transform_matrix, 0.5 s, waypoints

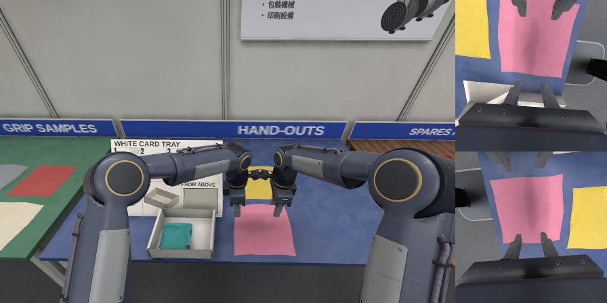R 524 -164 916, -1 4 -100, 100 0 -1, 40. L 524 -32 916, -1 -3 -100, -100 -1 1, 42. Base. Camera 61 -1 1512, 80 0 -61, 0 -100 0
right matrix: -0.001 1.000 -0.008 0.524 0.999 0.002 0.039 -0.164 0.039 -0.007 -0.999 0.916; gripper: 0.040
left matrix: 0.007 -1.000 -0.008 0.524 -0.999 -0.007 -0.031 -0.032 0.031 0.008 -0.999 0.916; gripper: 0.042
base: 0.000 0.000 0.000

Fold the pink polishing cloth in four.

right matrix: -0.001 1.000 0.000 0.525 1.000 0.001 0.008 -0.195 0.008 0.000 -1.000 0.917; gripper: 0.043
left matrix: 0.007 -1.000 -0.002 0.524 -1.000 -0.007 -0.003 -0.056 0.003 0.002 -1.000 0.917
